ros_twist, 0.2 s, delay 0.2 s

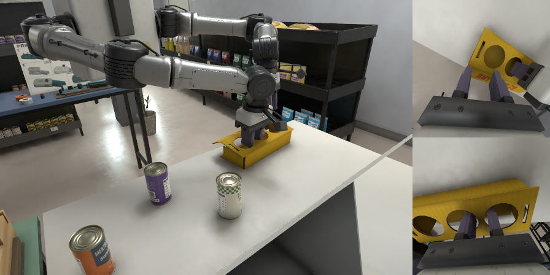R 602 75 50, -10 0 -100, -7 -100 0, 24. L 570 203 106, 20 -12 -97, 25 -95 17, 38. Base. Camera 999 -463 411, -66 60 -46, 69 72 -6

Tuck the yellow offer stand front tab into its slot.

right_twist: {linear: {x: 0.000, y: 0.000, z: 0.000}, angular: {x: 0.00, y: 0.00, z: 0.00}}
right_gripper: {position: 0.000}
left_twist: {linear: {x: -0.091, y: -0.046, z: -0.016}, angular: {x: -0.53, y: -0.34, z: 0.91}}
left_gripper: {position: 0.000}
cmd_vel: {linear: {x: 0.000, y: 0.000}, angular: {z: 0.00}}
